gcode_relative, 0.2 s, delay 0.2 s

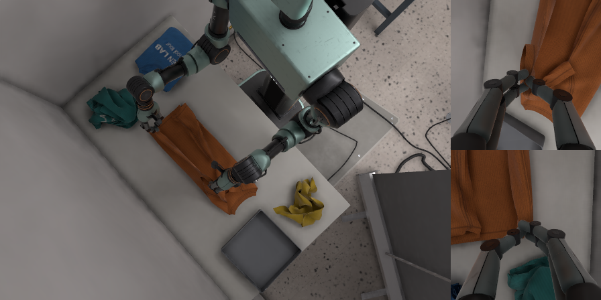R 532 -133 65, 23 33 -91, 96 7 27, 0, tips 0 -7 146, 12 -4 143, -12 6 148. L 474 192 122, 49 -13 -86, -86 -26 -45, 0, tips 0 8 146, 12 -3 147, -12 -1 147. Base. Camera 443 212 1322, -7 -8 -99, -79 61 0

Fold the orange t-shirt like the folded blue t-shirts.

T1 G91 G1 X-9.5 Y-1.9 Z-6.8 A0.5 B-2.7 C0.4 S0.0
T2 G91 G1 X-17.6 Y-1.5 Z-16.2 A-2.8 B-0.9 C3.2 S0.0
